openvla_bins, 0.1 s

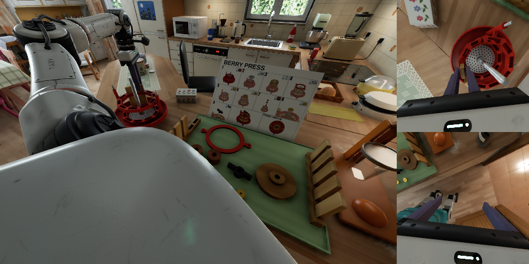R 369 215 -44, 0 72 70, 53 59 -61, 128. L -295 -226 683, 0 72 69, 8 69 -72, 19. Base. Head 58 44. Camera 470, 0 -72 -69

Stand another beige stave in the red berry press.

128 128 128 128 128 128 255 128 125 125 128 128 128 38 128 128 128 128 128
